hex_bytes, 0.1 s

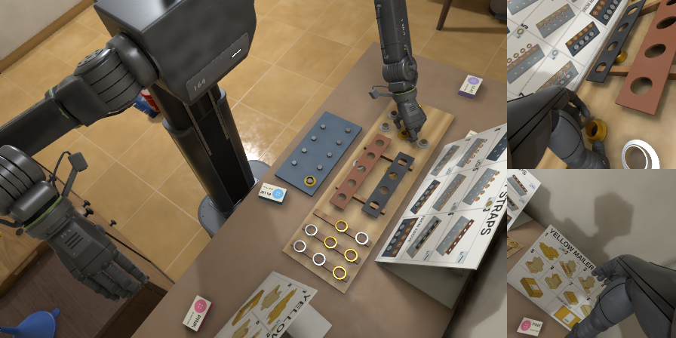R -297 495 156, 0 100 0, 73 0 -68, 81, tips 13 -10 103, 18 89 104, 3 90 105, -11 90 102, -24 88 86. L 308 894 625, 0 100 0, -37 0 93, 24, tips 13 -14 91, 14 -64 92, 5 -36 62, -8 -33 56, -18 -33 50. Base. Camera 1690, -15 84 52, 99 17 0

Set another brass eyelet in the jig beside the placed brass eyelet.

800800800800800800000800800800800800800800800800800800800800800800800801815800800800C788008008007FC81D801800800800800800800800800800800800800
